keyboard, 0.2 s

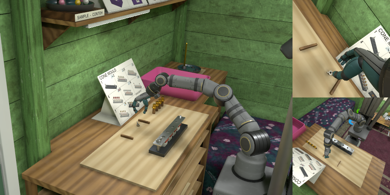R 7 741 1552, 1 100 -1, -98 1 22, 31, tips 12 17 104, 18 61 105, 3 62 105. Base. Camera 854, 2 39 92, 100 -5 0

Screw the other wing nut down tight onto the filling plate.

> a4 f34 w10 q3
